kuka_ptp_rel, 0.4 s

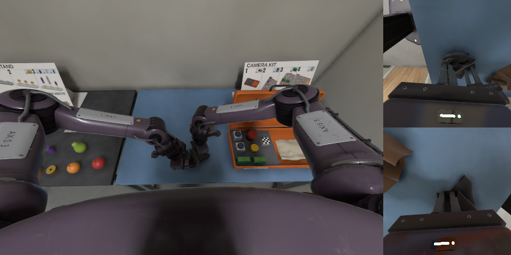R joints 74 16 -115 85 -60 -11 50, 411 -58 14, -3 -1 -100, -95 -31 3, 13. L joints 79 29 -118 112 -44 -15 68, 329 13 74, -3 -31 -95, 100 -10 0, 2. Torso joints 883. Base. Head -3 58. Camera 124 -3 729, 52 -3 -85, -5 -100 0

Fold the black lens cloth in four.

R: PTP_REL {A1 0.04, A2 -1.10, A3 0.38, A4 -2.16, A5 -1.60, A6 2.66, A7 -0.80}
R: GRIP(13.2)
L: GRIP(3.5)
